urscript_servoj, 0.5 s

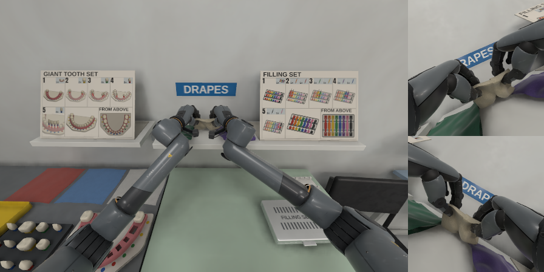R joints 52 36 -42 93 -1 -42 66, 757 -42 1177, 70 26 -67, 67 10 74, 0, tips 17 41 122, 25 58 124, 6 56 123, -14 43 57. L joints 45 20 -26 91 1 -41 47, 760 33 1179, 68 -36 -64, -67 5 -74, 0, tips 17 -39 123, 24 -56 125, 6 -54 125, -14 -43 57. Torso joints 672. Base. Head 0 30. Camera 141 0 1452, 87 0 -50, 0 -100 0
servoj([0.9072, 0.6283, -0.7338, 1.6235, -0.0172, -0.7303, 1.1448]) # right
rq_move(255) # right
set_thumb([0.017, 0.041, 0.122]) # right
set_index([0.025, 0.058, 0.124]) # right
set_middle([0.006, 0.056, 0.123]) # right
set_ring([-0.014, 0.043, 0.057]) # right
servoj([0.7888, 0.3561, -0.4612, 1.5955, 0.0253, -0.7087, 0.8285]) # left
rq_move(255) # left
set_thumb([0.017, -0.039, 0.123]) # left
set_index([0.024, -0.056, 0.125]) # left
set_middle([0.006, -0.054, 0.125]) # left
set_ring([-0.014, -0.043, 0.057]) # left
set_torso([0.672])
set_base([0.000, 0.000, 0.0000])
set_head([0.0010, 0.5219])

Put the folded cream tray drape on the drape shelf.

servoj([0.7975, 0.6611, -0.7401, 1.7723, -0.0497, -0.8019, 1.1761]) # right
set_thumb([0.019, 0.052, 0.118]) # right
set_index([0.024, 0.051, 0.121]) # right
set_middle([0.006, 0.051, 0.121]) # right
set_ring([-0.013, 0.042, 0.057]) # right
servoj([0.6621, 0.3621, -0.4771, 1.7454, -0.0047, -0.7833, 0.8425]) # left
set_thumb([0.017, -0.047, 0.120]) # left
set_index([0.024, -0.051, 0.123]) # left
set_middle([0.006, -0.050, 0.123]) # left
set_ring([-0.013, -0.043, 0.057]) # left
